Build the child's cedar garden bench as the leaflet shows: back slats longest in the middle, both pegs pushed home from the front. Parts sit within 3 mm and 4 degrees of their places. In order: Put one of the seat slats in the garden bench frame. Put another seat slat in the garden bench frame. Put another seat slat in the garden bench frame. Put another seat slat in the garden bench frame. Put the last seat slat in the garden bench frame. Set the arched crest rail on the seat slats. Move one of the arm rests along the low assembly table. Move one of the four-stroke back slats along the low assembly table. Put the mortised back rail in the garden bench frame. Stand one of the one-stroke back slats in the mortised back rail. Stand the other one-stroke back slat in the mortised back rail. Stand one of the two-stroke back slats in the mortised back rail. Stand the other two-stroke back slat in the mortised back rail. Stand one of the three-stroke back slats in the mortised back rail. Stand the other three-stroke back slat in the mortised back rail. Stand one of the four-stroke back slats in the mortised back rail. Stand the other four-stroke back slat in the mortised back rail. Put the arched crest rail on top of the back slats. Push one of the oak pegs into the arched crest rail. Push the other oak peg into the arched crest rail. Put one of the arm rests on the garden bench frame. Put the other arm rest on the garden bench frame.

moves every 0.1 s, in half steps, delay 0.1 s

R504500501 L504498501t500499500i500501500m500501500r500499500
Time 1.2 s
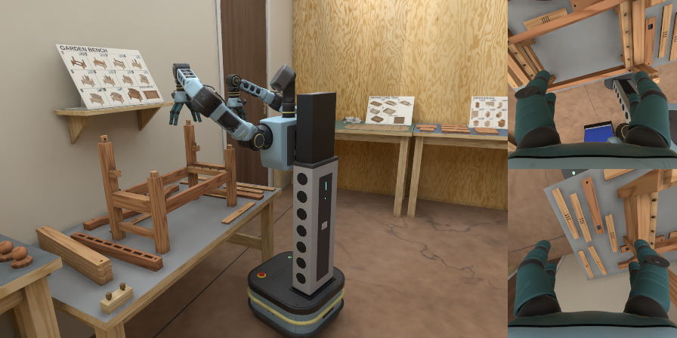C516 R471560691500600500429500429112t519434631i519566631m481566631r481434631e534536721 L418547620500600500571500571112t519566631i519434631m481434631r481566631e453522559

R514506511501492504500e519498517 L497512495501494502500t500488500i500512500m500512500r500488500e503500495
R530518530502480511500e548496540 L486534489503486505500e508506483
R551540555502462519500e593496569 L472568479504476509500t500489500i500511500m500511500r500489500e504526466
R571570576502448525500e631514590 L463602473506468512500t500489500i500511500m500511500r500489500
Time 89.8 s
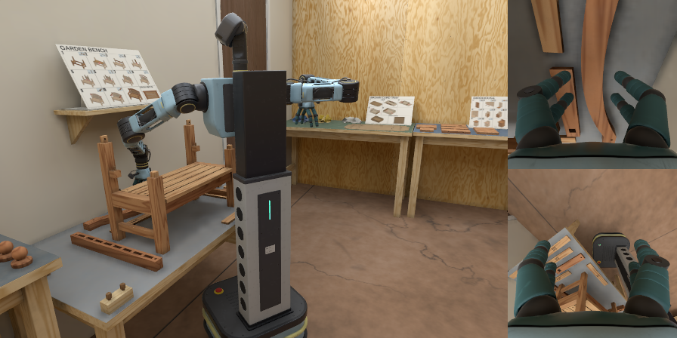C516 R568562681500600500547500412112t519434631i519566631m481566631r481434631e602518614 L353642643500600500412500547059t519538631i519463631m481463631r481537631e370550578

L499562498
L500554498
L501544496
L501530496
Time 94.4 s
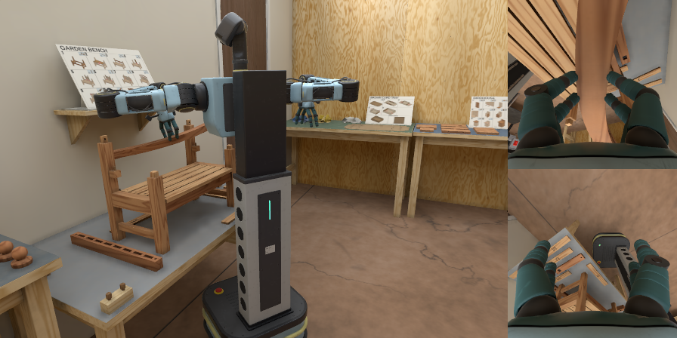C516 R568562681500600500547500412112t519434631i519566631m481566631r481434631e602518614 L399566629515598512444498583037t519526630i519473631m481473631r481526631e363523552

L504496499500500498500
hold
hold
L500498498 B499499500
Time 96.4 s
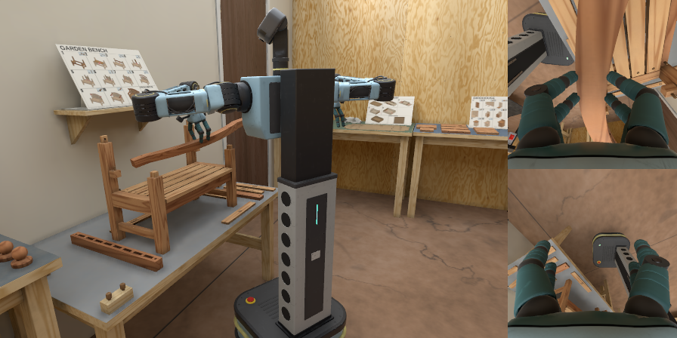C516 R599562672500600500555500416112t519434631i519566631m481566631r481434631e640518607 L437566607515598513436499577037t519526630i519473631m481473631r481526631e406523527

hold
hold
hold
hold
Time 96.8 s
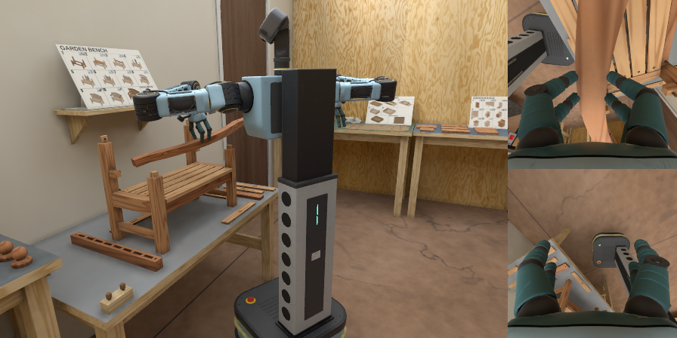C516 R600562672500600500554500416112t519434631i519566631m481566631r481434631e640518607 L438565606514598514436499577037t519526630i519473631m481473631r481526631e406523527

hold
L501498496
L496504493498494501500
L490512489495488503500
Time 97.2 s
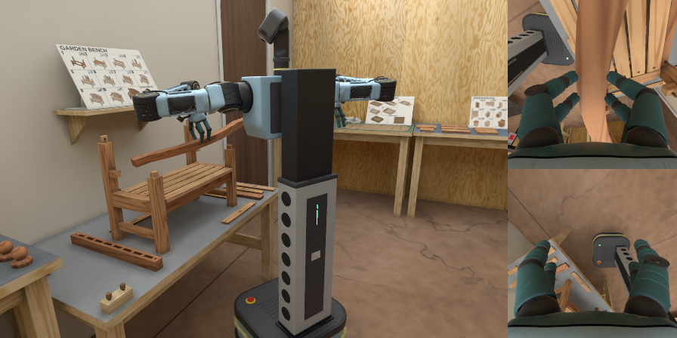C516 R600562672500600500554500416112t519434631i519566631m481566631r481434631e640518607 L437565607514598513436499577037t519526630i519473631m481473631r481526631e406523527

L481522485491478504500
L473530482486472507500
L467540476484466509500
L461550473483464510500
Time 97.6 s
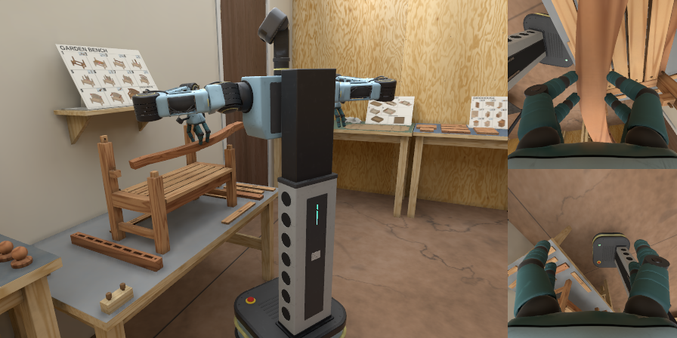C516 R600562672500600500554500416112t519434631i519566631m481566631r481434631e640518607 L435568605512599510430501571037t519526630i519473631m481473631r481526631e406524527

L457566465485462513500
L453580462487464513500
L459592466491470512500
L467594474493478511500
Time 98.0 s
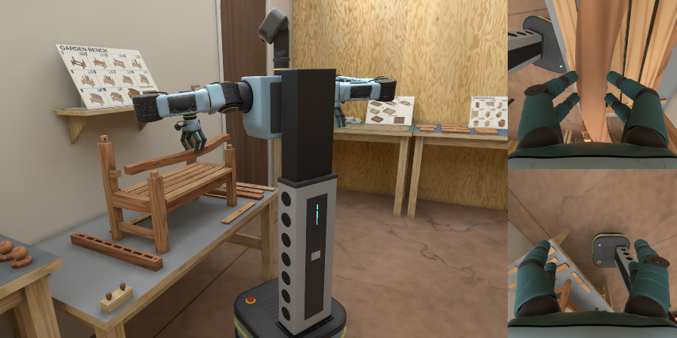C516 R600562672500600500554500416112t519434631i519566631m481566631r481434631e640518607 L428578600505600503417502556037t519526630i519473631m481473631r481526631e407524524

L481586483
L490572489
L497546493
hold
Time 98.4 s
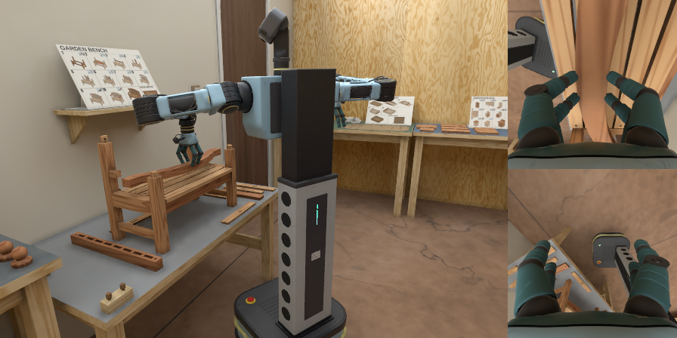C516 R600562672500600500554500416112t519434631i519566631m481566631r481434631e640518607 L424592597501600500412500548037t519526630i519473631m481473631r481526631e408527523

hold
Lt500470488m500546471r500454472
hold
hold
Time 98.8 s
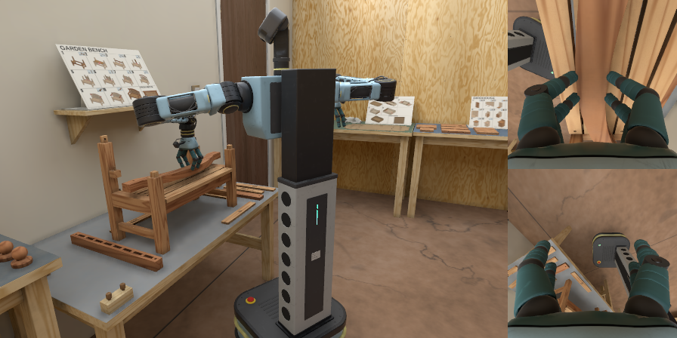C516 R600562672500600500554500416112t519434631i519566631m481566631r481434631e640518607 L424595597500600500412500548037t519526630i519473631m481473631r481526631e408527523

L500512498
L500526498
L502532499
L502530499
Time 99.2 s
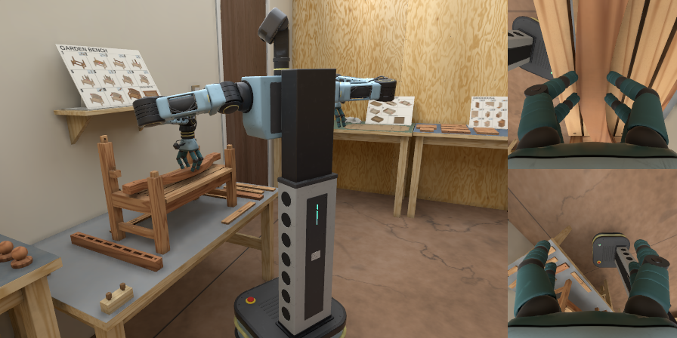C516 R600562672500600500554500416112t519434631i519566631m481566631r481434631e640518607 L424598597500600500412500548037t519526630i519473631m481473631r481526631e408528523

L502522499502498500500
L500516498
hold
hold
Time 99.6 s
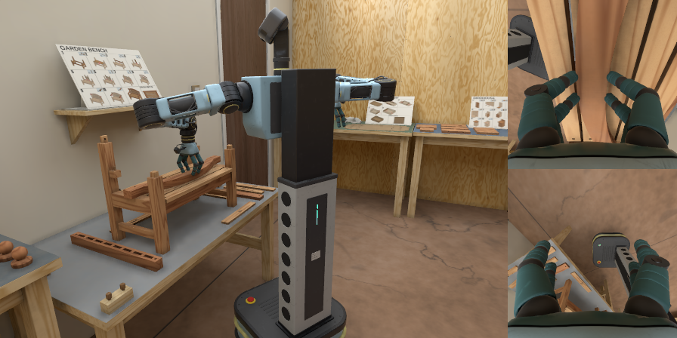C516 R600562672500600500554500416112t519434631i519566631m481566631r481434631e640518607 L424602597500600501412500547037t519526630i519473631m481473631r481526631e408529524

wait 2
L500500498500500500500t500484496i500526490m500527490r500474490
Lt500499500i500499500m500499500r500499500
Lt500502500i500498500m500498500r500502500
Lt500504500i500496500m500496500r500504500
Lt500507500i500494500m500494500r500507500
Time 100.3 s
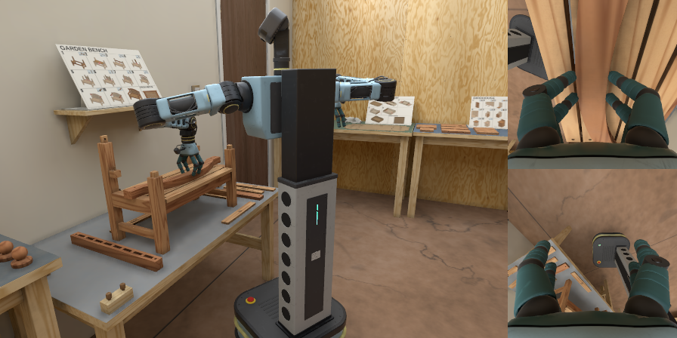C516 R600562672500600500554500416112t519434631i519566631m481566631r481434631e640518607 L424602597500600501412500547042t519529630i519471631m481471631r481529631e408529524

Lt500507500i500493500m500493500r500507500
Lt500504500i500496500m500496500r500504500
hold
L500488498
L500468498
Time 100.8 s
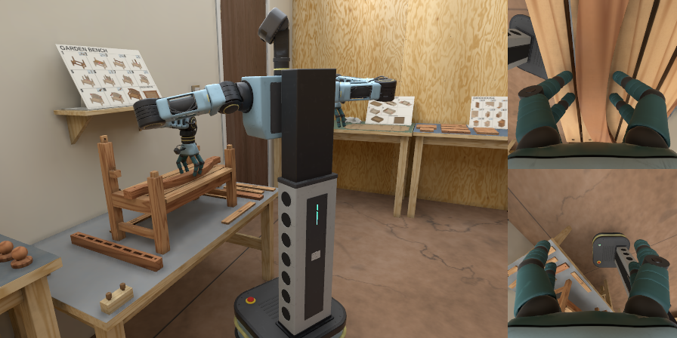C516 R600562672500600500554500416112t519434631i519566631m481566631r481434631e640518607 L424602597500600501412500547054t519535630i519465631m481465631r481535631e408529524

L500444498
L500426500
L493422504500498500500
L479428512501496502500
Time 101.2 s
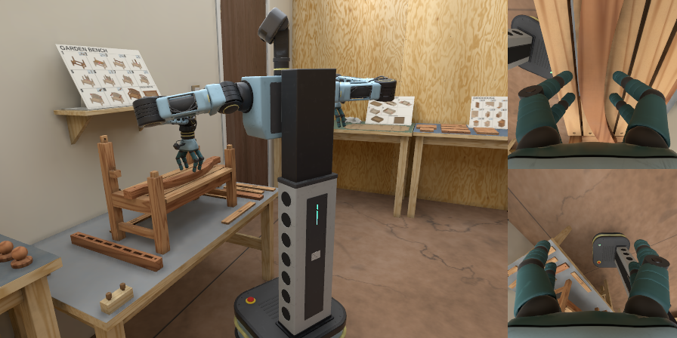C516 R600562672500600500554500416112t519434631i519566631m481566631r481434631e640518607 L424595597500600501412500547054t519535630i519465631m481465631r481535631e408527523

L474446515501494502500
L479466512
L488484506
hold
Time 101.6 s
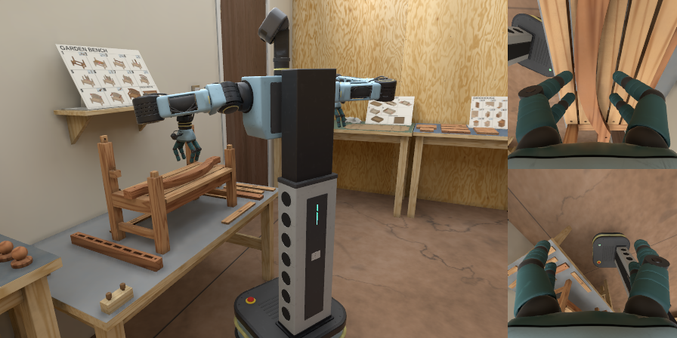C516 R600562672500600500555500416112t519434631i519566631m481566631r481434631e640518607 L421586599499600502411499545054t519535630i519465631m481465631r481535631e408526523

L498498500
hold
hold
B503500499
B513501497
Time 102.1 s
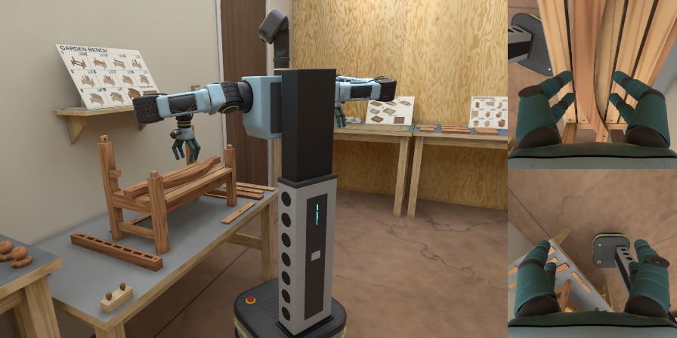C516 R600562672500600500554500416112t519434631i519566631m481566631r481434631e640518607 L420585599499600502411498545054t519535630i519465631m481465631r481535631e408526523

B527502495
B540502492
B550503490
B556503488
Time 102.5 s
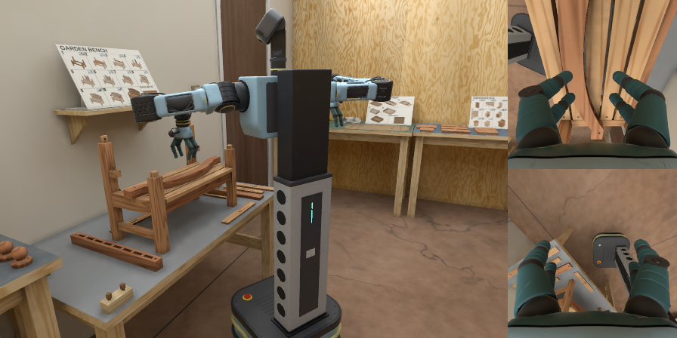C516 R597562677500600501553501415112t519434631i519566631m481566631r481434631e635518614 L416585607499600502411498546054t519535630i519465631m481465631r481535631e401526532

B557503488
B552503489
B544503491
B532502493
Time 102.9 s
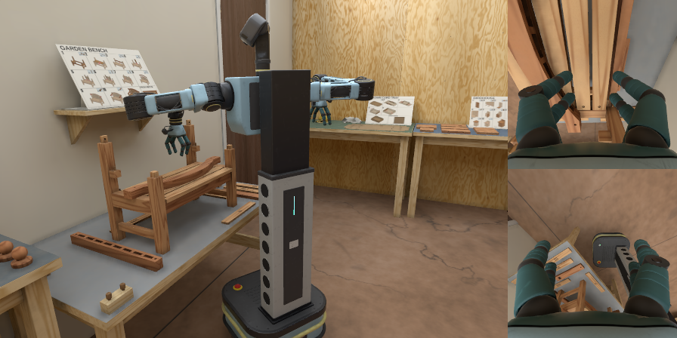C516 R587562693500600500551500414112t519434631i519566631m481566631r481434631e624518628 L404586628499600502413499548054t519535630i519465631m481465631r481535631e387526555

B519501496
hold
hold
hold
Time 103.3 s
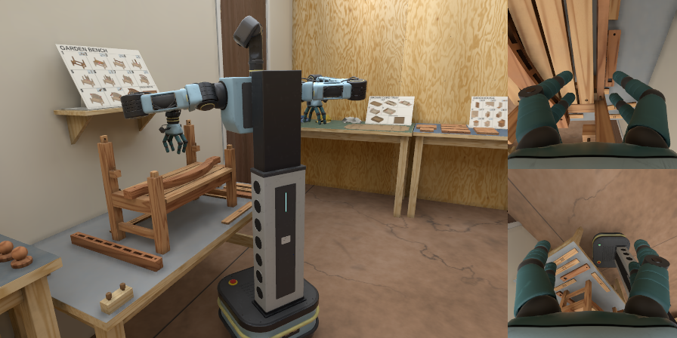C516 R583562701500600500549500413112t519434631i519566631m481566631r481434631e619518634 L399586640499600502413499550054t519535630i519465631m481465631r481535631e382525564

hold
hold
L486514509502500500500t500505500i500494500m500494500r500506500
L474528515
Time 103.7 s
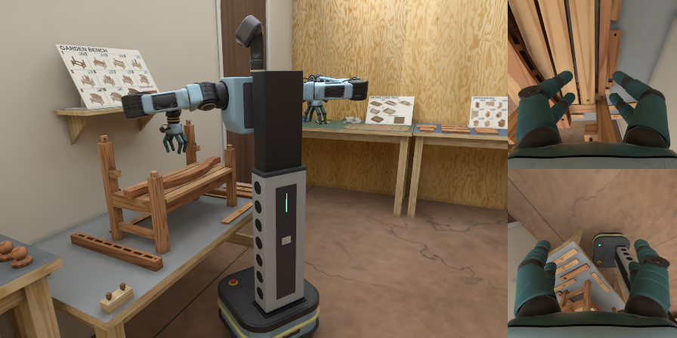C516 R583562701500600500549500413112t519434631i519566631m481566631r481434631e619518634 L399585639499600502413498550054t519535630i519465631m481465631r481535631e382526564

L458546523506500501500
L445560532508500502500t500502501
L430578543507498504500
L420592553509498504500
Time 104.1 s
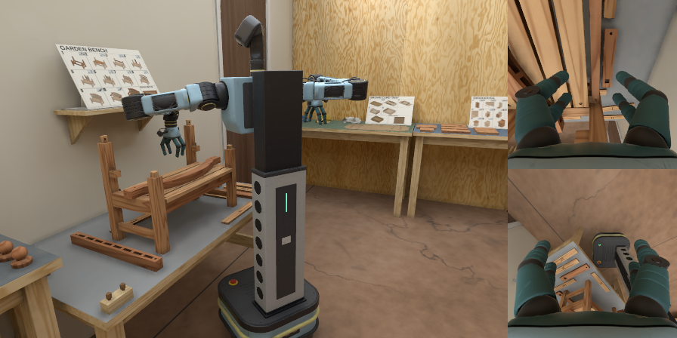C516 R583562701500600500549500413112t519434631i519566631m481566631r481434631e619518634 L394591642499600504413497550064t519540631i519460631m481460631r481540631e382528566

L414606560509498504500
L415616565
L423624566505498503500
L435630567501498502500
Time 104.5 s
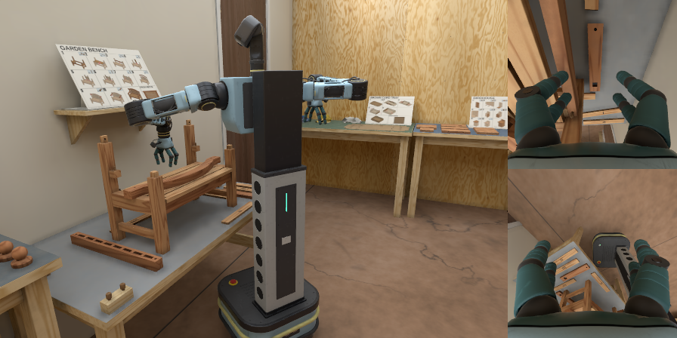C516 R583562701500600500549500413112t519434631i519566631m481566631r481434631e619518634 L381606652498600507413495549065t519541631i519459631m481459631r481541631e382534573

L464636568498498501500
L489638563492498500500
L515630551490498500500
L529618535490498500500
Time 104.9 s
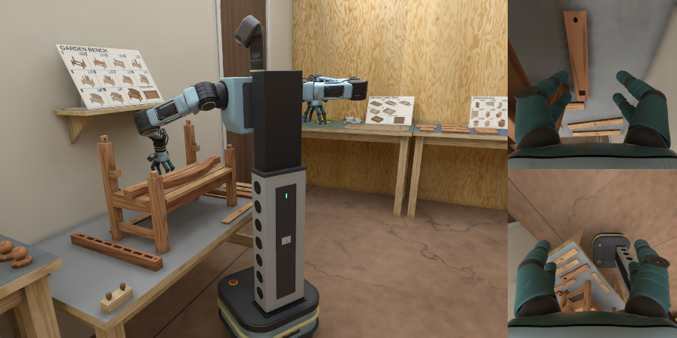C516 R583562701500600500549500413112t519434631i519566631m481566631r481434631e619518634 L373627662499600505412497548065t519541631i519459631m481459631r481541631e385545588

L535598518492498500500
L534576506
L523548497
hold
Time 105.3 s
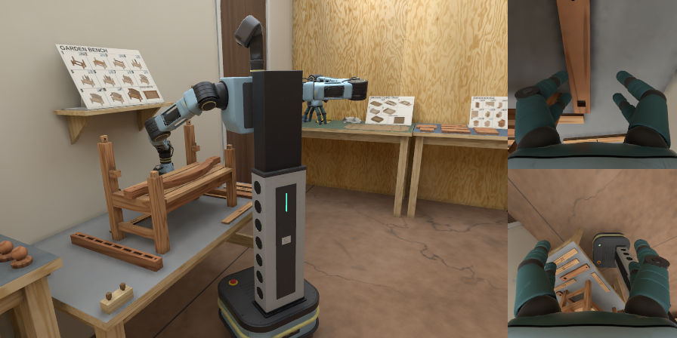C516 R583562701500600500549500413112t519434631i519566631m481566631r481434631e619518634 L378643667500600500412500547065t519541631i519459631m481459631r481541631e392554600

hold
L502502499
hold
hold
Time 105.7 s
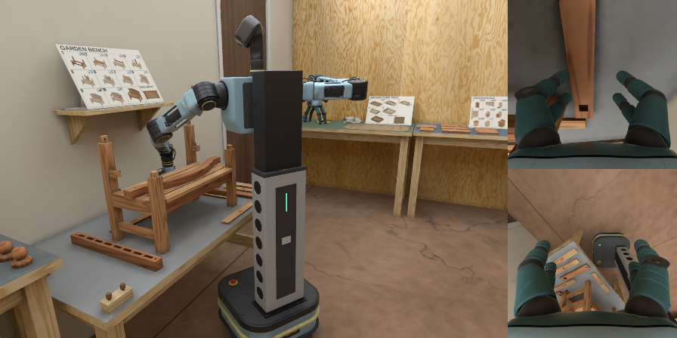C516 R583562701500600500549500413112t519434631i519566631m481566631r481434631e619518634 L379646666500600500412500547065t519541631i519459631m481459631r481541631e393555600

L502518499
L503536497
L510544494
L516538491
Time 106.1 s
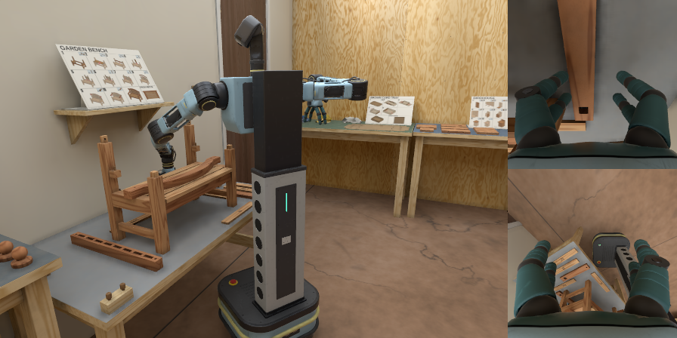C516 R583562701500600500549500413112t519434631i519566631m481566631r481434631e619518634 L380649666500600500412500547065t519541631i519459631m481459631r481541631e393556601

L521530488
L522526487
L519528488
L515530489
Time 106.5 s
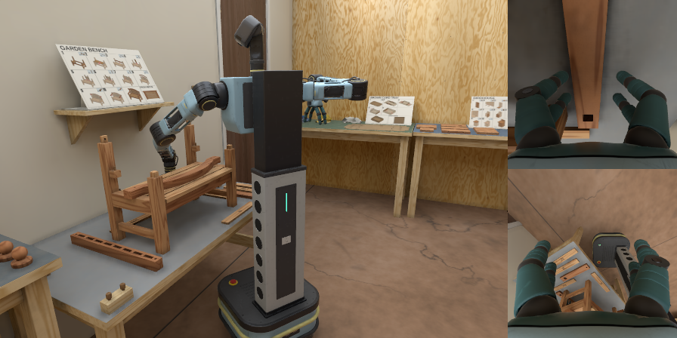C516 R583562701500600500549500413112t519434631i519566631m481566631r481434631e619518634 L382654665500600500412500547065t519541631i519459631m481459631r481541631e395558601

L508532494
L503530495
hold
L500512498
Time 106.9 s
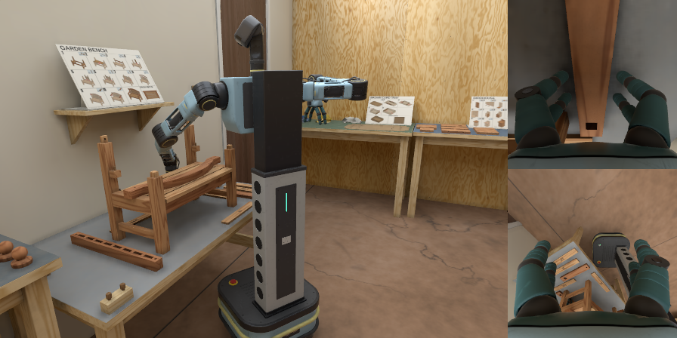C516 R583562701500600500549500413112t519434631i519566631m481566631r481434631e619518634 L384659664500600500412500547065t519541631i519459631m481459631r481541631e397561602

L500504498
hold
hold
Lt500495499i500506500m500506500r500494500
Lt500489499i500512500m500512500r500488500
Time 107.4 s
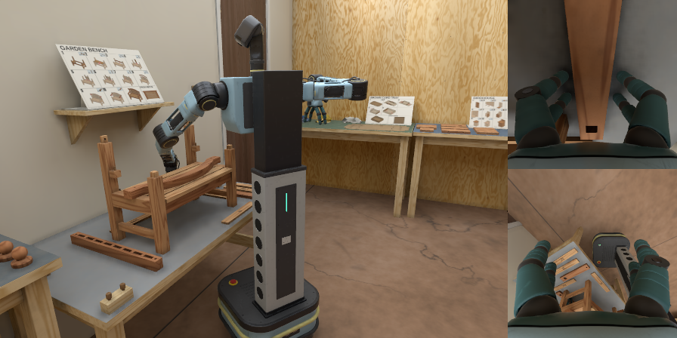C516 R583562701500600500549500413112t519434631i519566631m481566631r481434631e619518634 L384661664500600500412500547065t519541631i519459631m481459631r481541631e398561603

Lt500488500i500512500m500512500r500488500
Lt500488500i500512500m500512500r500488500
Lt500496500i500508499m500508499r500493499
Lt500486496i500523493m500523493r500478493
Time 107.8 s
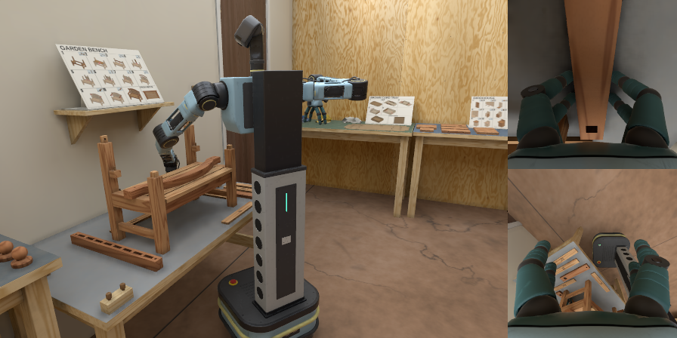C516 R583562701500600500549500413112t519434631i519566631m481566631r481434631e619518634 L384661664500600500412500547047t519531631i519468631m481468631r481531631e398561603

Lt500476492i500537485m500537485r500464486
Lt500474491i500540483m500540483r500461484
L498494500i500539483m500539483
L489478504
L477456509
L466434513502500500500
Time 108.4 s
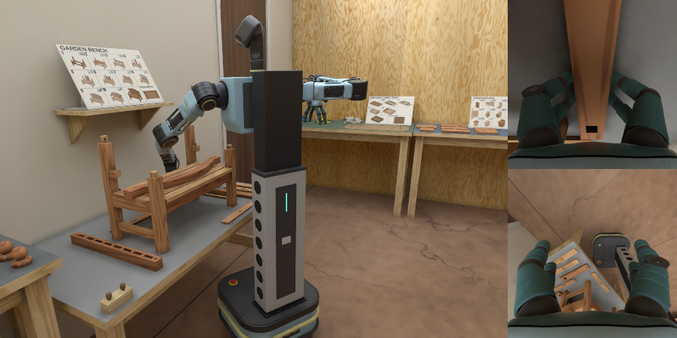C516 R583562701500600500549500413112t519434631i519566631m481566631r481434631e619518634 L383659664500600500412500547043t519529630i519470631m481470631r481529631e398561603

L455416508501500502500
L443396491506498510500
L433378468506496518500
L442364441507496522500e437420399
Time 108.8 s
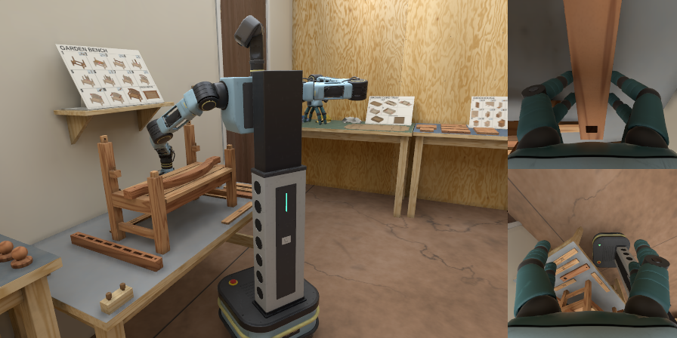C516 R583562701500600500549500413112t519434631i519566631m481566631r481434631e619518634 L376646665497600502412497547043t519529630i519470631m481470631r481529631e393556600

L458356423505496522500e444412386
L487350415500500516500
L512348412494504509500
L536348416489508502500
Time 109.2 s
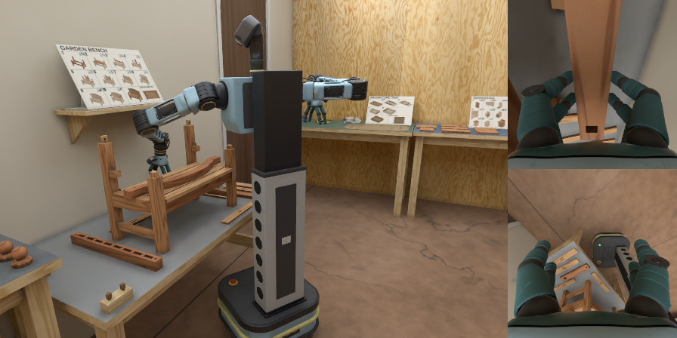C516 R583562701500600500549500413112t519434631i519566631m481566631r481434631e619518634 L370624654486599505412485545043t519529630i519470631m481470631r481529631e384543583

L550348417486510499500
L560348419482512496500
L563350422481514494500
L565354425481514492500
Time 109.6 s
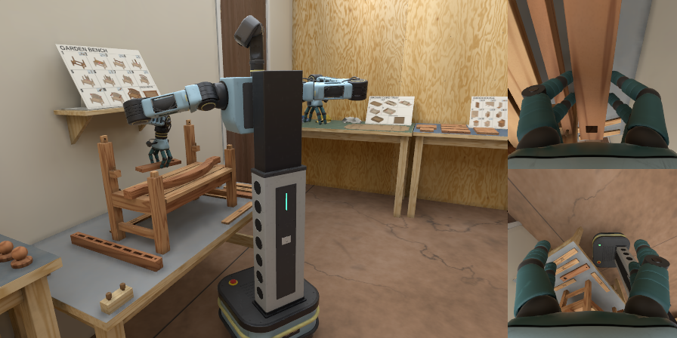C516 R583562701500600500549500413112t519434631i519566631m481566631r481434631e619518635 L377601642485599499415487551043t519529630i519470631m481470631r481529631e382531569

L566360427481514492500
L562374434481512492500
L556390443483512492500
L548408452485510492500
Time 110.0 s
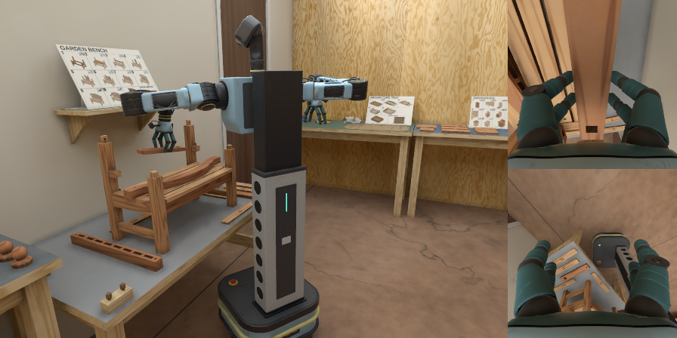C516 R583562701500600500549500413112t519434631i519566631m481566631r481434631e619518635 L387580631488599492418495557043t519529630i519470631m481470631r481529631e383523561

L540422460487508493500
L529446472
L516470483493504496500
L508488494
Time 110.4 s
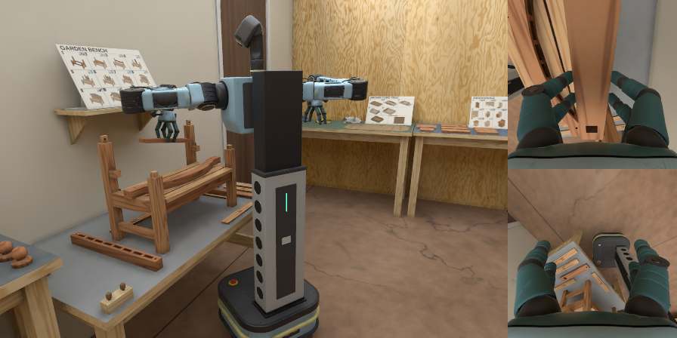C516 R583562701500600500549500413112t519434631i519566631m481566631r481434631e619518635 L392569626490599488420499560043t519529630i519470631m481470631r481529631e384520558

L502496499
hold
hold
hold
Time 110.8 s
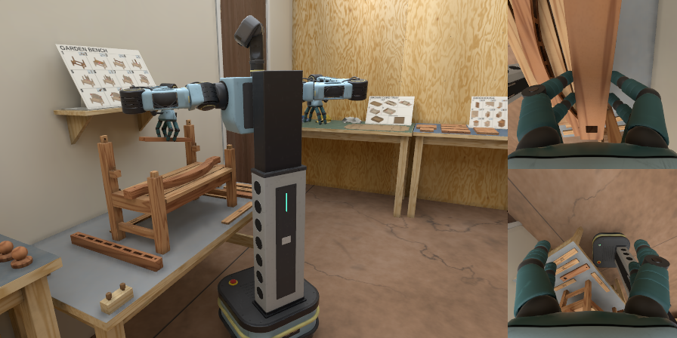C516 R583562701500600500549500413112t519434631i519566631m481566631r481434631e619518634 L393568625491599486421502561043t519529630i519470631m481470631r481529631e383520558

B494499504
B484497510
B472494517
B461491524
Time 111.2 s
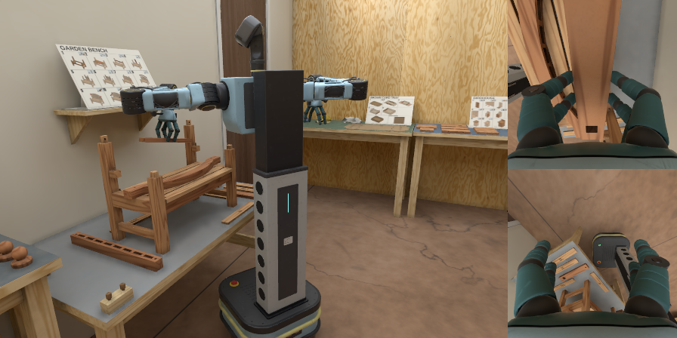C516 R583562700500600500551499414112t519434631i519566631m481566631r481434631e620518634 L394568621492598485420502560043t519529630i519470631m481470631r481529631e385520555

B450489530
B443487535
B437486539
B434485542
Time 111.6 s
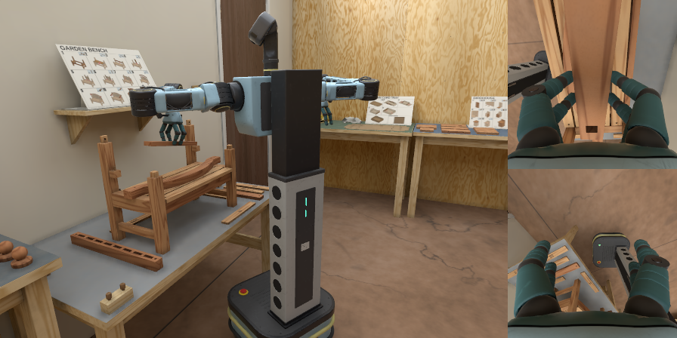C516 R589562690500600500558500419112t519434631i519566631m481566631r481434631e630518628 L408567594492599485415502553043t519529630i519470631m481470631r481529631e402520531

B432484542
B433484541
B436485539
B442487537
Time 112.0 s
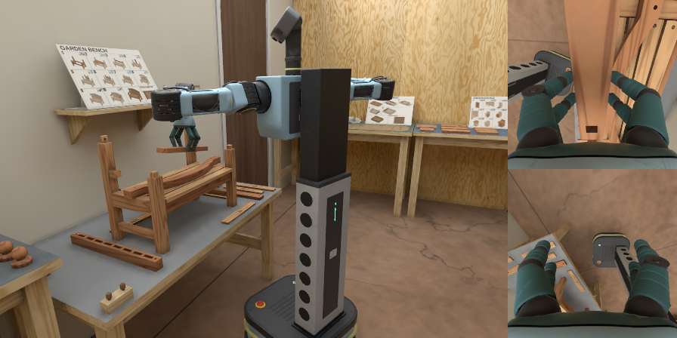C516 R596562680500600500567500425112t519434631i519566631m481566631r481434631e645518622 L426568566494599484410502544043t519529630i519470631m481470631r481529631e430520499

B449488532
B458491526
B469493519
B481496512
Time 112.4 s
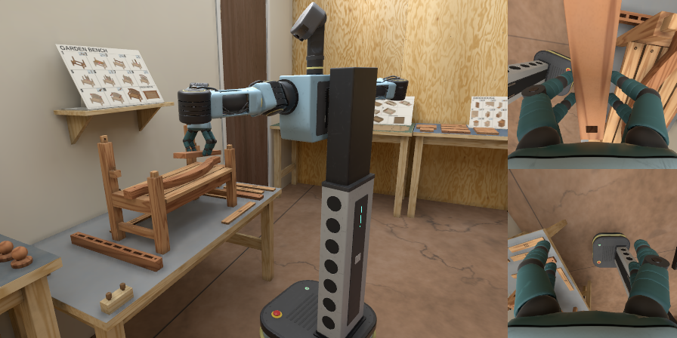C516 R604562670500600500574500432112t519434631i519566631m481566631r481434631e657518619 L446567540495599484406501534043t519529630i519470631m481470631r481529631e455520476

hold
hold
hold
hold
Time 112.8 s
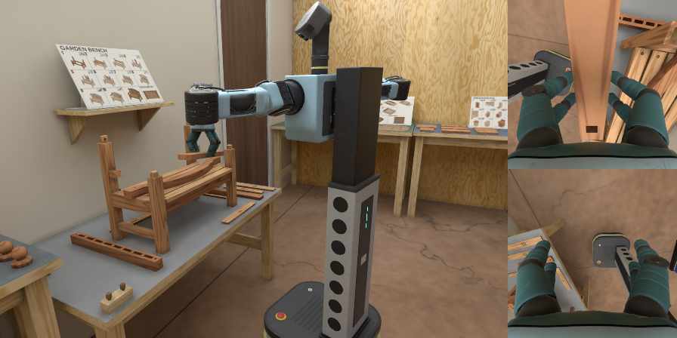C516 R604562670500600500575500433112t519434631i519566631m481566631r481434631e660518619 L449568538496599483406502533043t519529630i519470631m481470631r481529631e460520471

hold
L505500497
L506518501502500500500
L507542504504500501500
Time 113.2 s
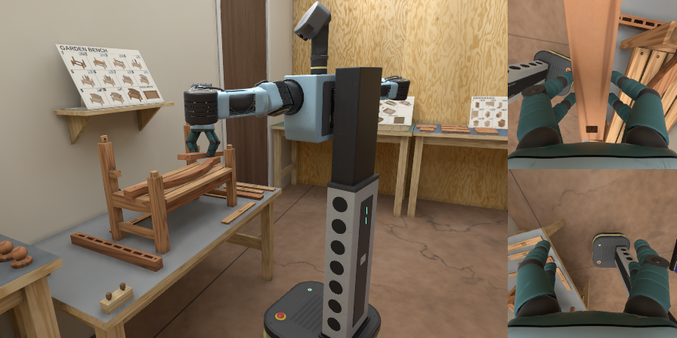C516 R604562670500600500575500433112t519434631i519566631m481566631r481434631e660518619 L449568537496599483406502533043t519529630i519470631m481470631r481529631e460520471

L511564507
L514582509506500499500
L519604515508500500500
L521626517510500500500
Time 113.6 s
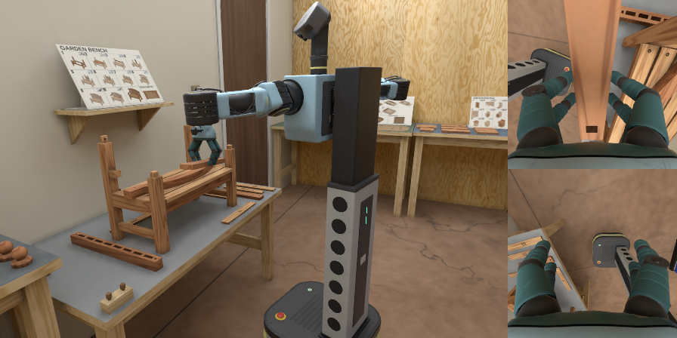C516 R604562670500600500575500433112t519434631i519566631m481566631r481434631e660518619 L450578539496599485406501533043t519529630i519470631m481470631r481529631e461521471

L520644521512502501500
L517654523514502501500
L513660525514504501500
L508662527514506501500
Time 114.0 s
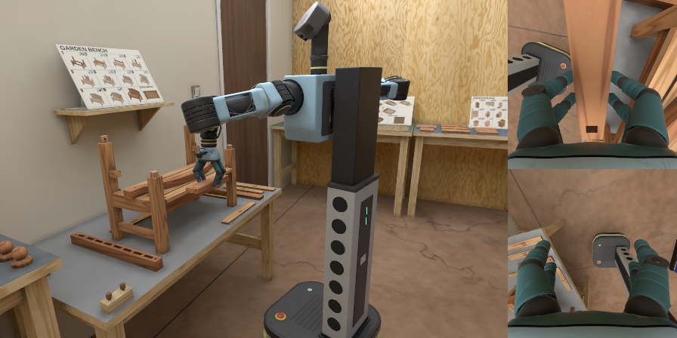C516 R604562670500600500575500433112t519434631i519566631m481566631r481434631e660518619 L452599542496599491406499533043t519529630i519470631m481470631r481529631e460526473

L497662530513508499500
L484660533511512496500
L463654535509516496500e488570561
L447646535507520496500
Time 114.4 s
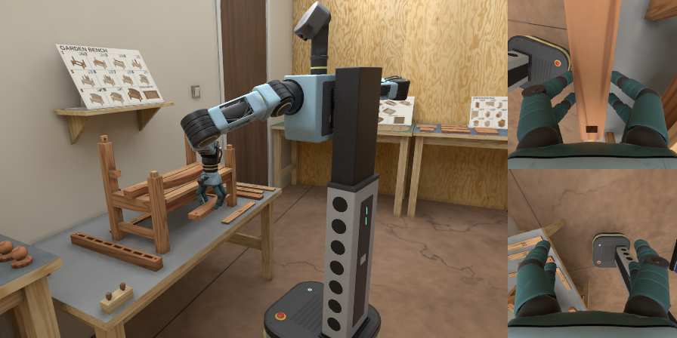C516 R604562670500600500575500433112t519434631i519566631m481566631r481434631e660518618 L451625547498600496407499537043t519529630i519470631m481470631r481529631e458536479

L446634529507518497500
L454620522505516497500
L470600514
L482578508
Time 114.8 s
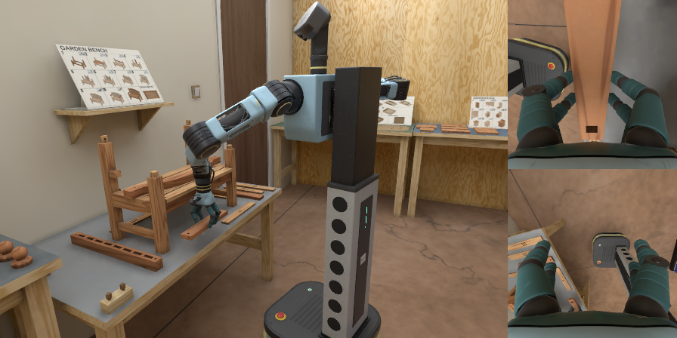C516 R604562670500600500575500433112t519434631i519566631m481566631r481434631e660518618 L444645552501600499411501546043t519529630i519470631m481470631r481529631e457547489

L491550504
hold
hold
hold
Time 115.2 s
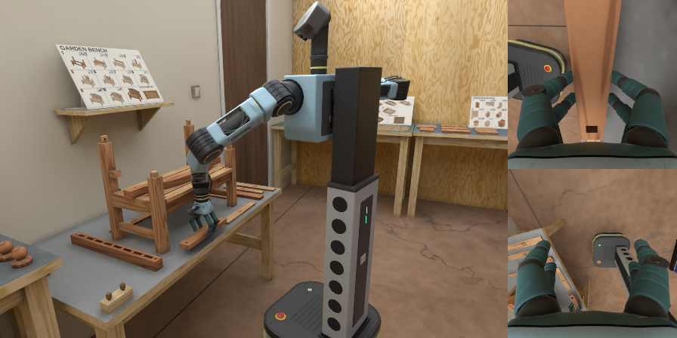C516 R604562670500600500575500433112t519434631i519566631m481566631r481434631e660518618 L442653553501600500412501547043t519529630i519470631m481470631r481529631e458552494

hold
hold
L500514498
L500526498500502500500
L502534499
